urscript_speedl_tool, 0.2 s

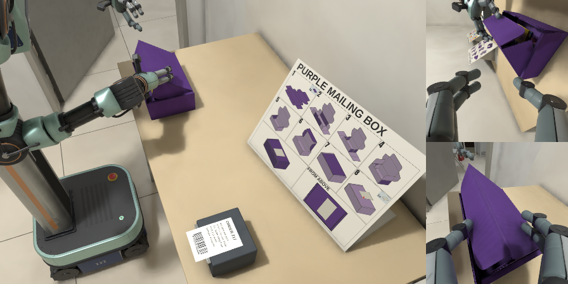R -194 687 874, 13 45 88, 97 -23 -3, 79, tips 0 -48 146, 12 47 147, -12 48 147. L -268 629 1105, 66 31 -68, -15 94 29, 53, tips 0 35 146, 12 -34 146, -12 -34 147. Base. Camera 1623, -1 76 65, 100 1 0

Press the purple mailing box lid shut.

speedl(in_tool([-0.038, -0.022, 0.012, -0.28, 0.20, -0.36]), a=5) # right
rq_move(109) # right
set_thumb([0.000, 0.005, 0.002]) # right
set_index([0.000, -0.008, 0.000]) # right
set_middle([0.000, -0.010, 0.000]) # right
speedl(in_tool([0.000, 0.000, 0.000, 0.00, 0.00, 0.00]), a=5) # left
rq_move(150) # left
set_thumb([0.000, 0.000, 0.000]) # left
set_index([0.000, 0.000, 0.000]) # left
set_middle([0.000, 0.000, 0.000]) # left
set_base([0.000, 0.000, 0.00])
